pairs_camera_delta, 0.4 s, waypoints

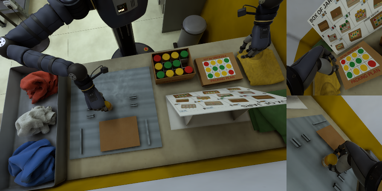R -199 50 685, 7 30 95, 39 87 -30, 24, tips 15 19 124, 15 71 126, 6 43 68, -9 40 60, -21 39 55. L 482 -203 633, 6 27 96, -15 -95 28, 4, tips 15 -33 124, 16 -60 125, 6 -44 74, -10 -40 66, -21 -39 59. Base. Camera 733, -6 -28 -96

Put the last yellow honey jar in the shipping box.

R: position x=+16 y=-27 z=-60 rotation rx=-0.1 ry=+0.3 rz=+0.4 grip=-14 thumb thumb_x=+1 thumb_y=+14 thumb_z=-2 index index_x=+1 index_y=-13 index_z=-3 middle middle_x=+0 middle_y=+0 middle_z=-4 ring ring_x=-1 ring_y=+1 ring_z=-3 little little_x=+0 little_y=+1 little_z=-3 | L: position x=+0 y=+0 z=+0 rotation rx=+0.0 ry=-0.5 rz=+0.1 grip=+1 thumb thumb_x=+0 thumb_y=+0 thumb_z=+0 index index_x=+0 index_y=+0 index_z=+0 middle middle_x=+0 middle_y=+0 middle_z=-1 ring ring_x=+0 ring_y=+0 ring_z=+0 little little_x=+0 little_y=+0 little_z=+0 | base forward=+0 left=+0 turn_left=+0.0
